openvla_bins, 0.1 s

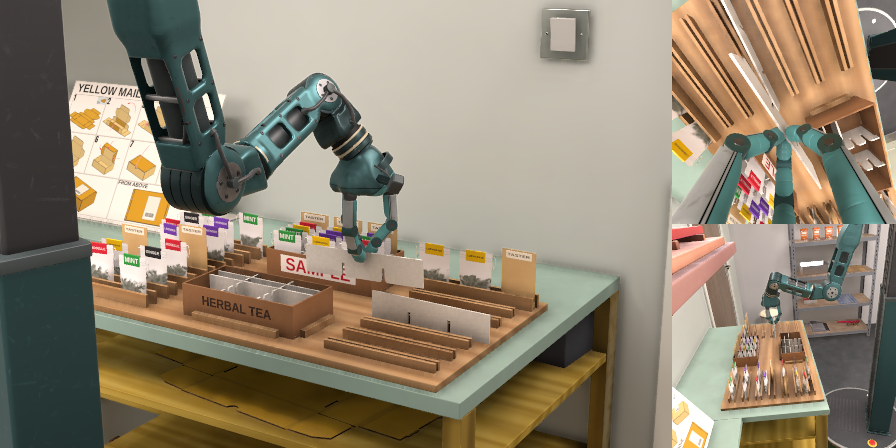R 42 40 1707, 2 97 25, -100 2 -1, 0, tips 0 -7 152, 9 5 153, -6 4 151. Base. Camera 614, -1 -96 -27

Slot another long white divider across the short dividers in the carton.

110 128 128 127 124 127 9 128 128 128 128 128 128 128 128 128 128 128 128
